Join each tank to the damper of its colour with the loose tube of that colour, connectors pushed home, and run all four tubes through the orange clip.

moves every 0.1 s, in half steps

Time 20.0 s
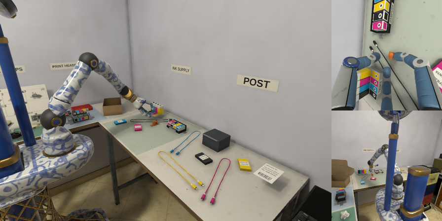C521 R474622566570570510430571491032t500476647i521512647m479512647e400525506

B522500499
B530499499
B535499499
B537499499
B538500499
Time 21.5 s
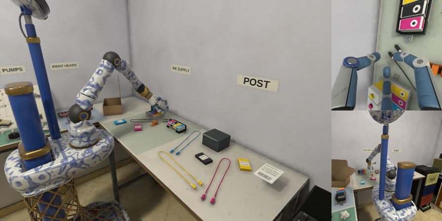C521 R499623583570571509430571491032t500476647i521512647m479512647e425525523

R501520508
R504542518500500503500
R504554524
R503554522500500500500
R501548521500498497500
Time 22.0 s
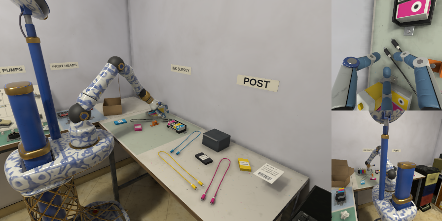C521 R500635589570571509430570491032t500476647i521512647m479512647e429534531

R502538517
R501520508
hold
hold
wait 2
Rt500503500i496498500m503498501
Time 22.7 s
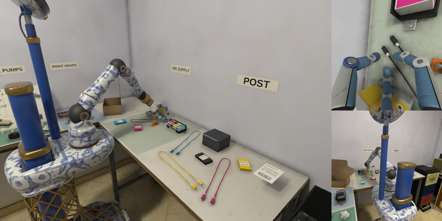C521 R500638590570571510430571490032t500476647i521512647m479512647e430536533

hold
Ri496498500m503498500
Ri496498500m504497499
hold
hold
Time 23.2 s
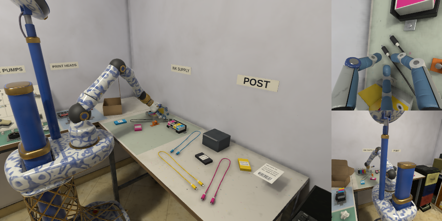C521 R500638590570571510430571490021t500479647i515509647m484509647e429536533

hold
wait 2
R516508502
R533518506
R535524507
R526524505
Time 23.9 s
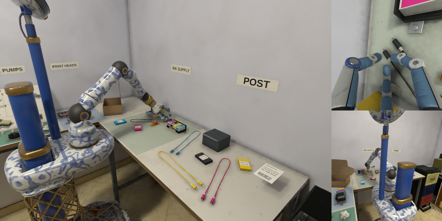C521 R505641591570571509430571490021t500479647i515509647m485509647e433540534

R513522503
R506520502
R500514500i501501500
Ri502505501m500504502
Ri502509502m499507503
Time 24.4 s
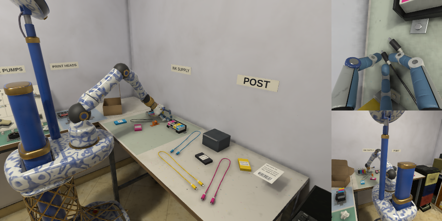C521 R507645591570571510430571490018t500479647i514505646m486505645e434543536

Ri503513502m499511503
Ri490503500m510502500
R501510498i479494489m522493487
Rm521493487
Ri487498493m514497491
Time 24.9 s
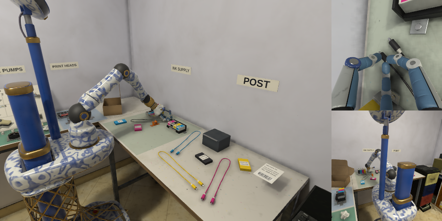C521 R507645591570571510430571490009t500479647i509502643m492502643e434543536

Ri488502495m513501493
hold
hold
hold
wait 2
R488474496
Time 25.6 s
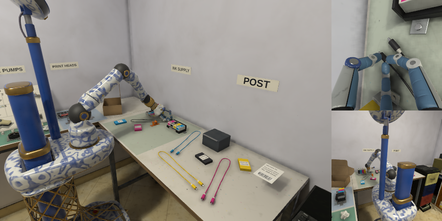C521 R507645591570571510430571490009t500479647i509502643m492502643e434543536

R476450489497496500500
R465448486485482496500
R460464486472466493500
R459474488465458493500
R461478488463454492500
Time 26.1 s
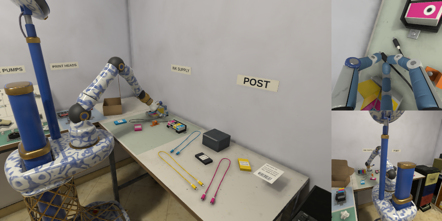C521 R498635588570570513438569463010t500479647i509504644m492504643e427532530

R465482490463454492500
R468484493463454489500
R468486495463456489500
R467488500463456489500
R468488503463456489500
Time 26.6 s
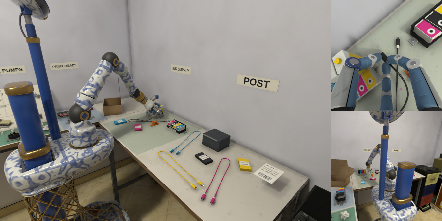C521 R489630587570569519469553421010t500479647i509504644m492504643e421526527

R469488504463454489500
R469488507464456487500
R471490508464456487500
R471492511464456487500
R473492512465456486500
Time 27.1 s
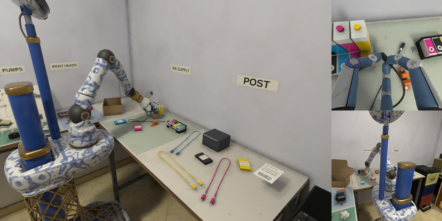C521 R480628589569569525512523403010t500479647i509504644m492504643e416522525

R475492513465454486500
R475492516464454484500
R475494516465456483500
R474494517465456483500
R475494516465454483500
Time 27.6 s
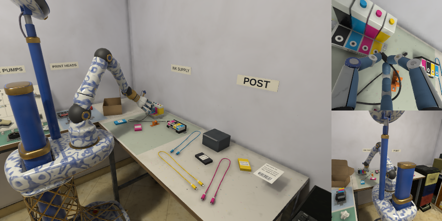C521 R473626594567568531552487416010t500479647i509504644m492504643e412521526

R475494516465454483500
R476492517466456481500
R475492519466456481500
R477494520466456481500
R478494521468456480500
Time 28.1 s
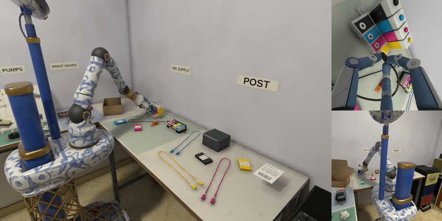C521 R466624599564568537576451457010t500479647i509504644m492504643e408520526

R479494524466454479500
R482496526466454479500
R484498530467456477500
R487496533467456477500
R492496537469456478500
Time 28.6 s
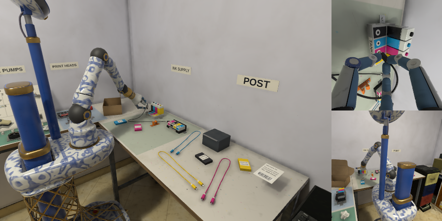C521 R462623607561567541573432504010t500479647i509504644m492504643e406521529

R496500538470456477500
R498504539472458478500
R500504538476464482500
R506514535486478489500
R511522531494490495500
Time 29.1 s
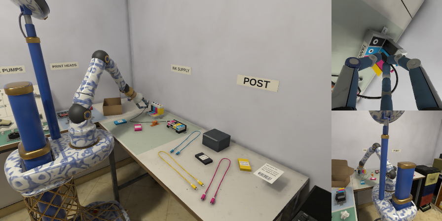C521 R462625617558567546553426542010t500479647i509504644m492504643e407525534

R508516519
R503504505
R500498500501500498500
hold
hold
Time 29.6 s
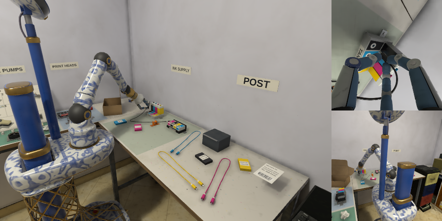C521 R463627620558567546551426543010t500479647i509504644m492504643e408527537

R498510499499502504500
R498520496498502506500
R497524498499502504500
R498522499
R500516500
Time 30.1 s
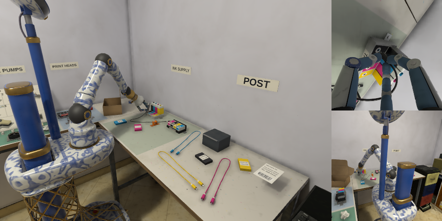C521 R463632619557569545554428543010t500479647i509504644m492504643e409529539

R500512500
R498510499
R498508499498500503500
R498506499489500511500
R500504500481500521500
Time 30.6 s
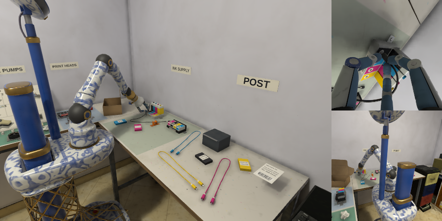C521 R462634619555572542557431545012t500479647i509506644m492506644e409530539

R500502503479500527500
R503502502477500530500
R502502501475500532500
R500502500475500532500
R500504500475498532500
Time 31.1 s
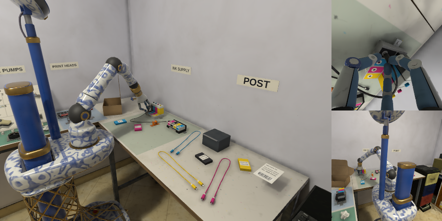C521 R462633619534591525571457556013t500479647i509508645m492507644e425535535

R499504502478498531500
R499506502487500520500
R498508499494500508500
hold
Ri487497494
